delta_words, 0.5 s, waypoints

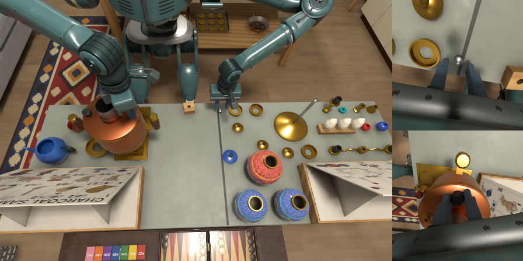R -171 505 304, 0 100 0, 37 0 -93, 24. L 124 725 465, 1 100 -1, -100 1 -3, 31. Base. Camera 770, 2 90 44, 100 -2 0

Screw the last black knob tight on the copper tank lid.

R left 1 down 1 cw 21 open 15 L right 0 B500500500
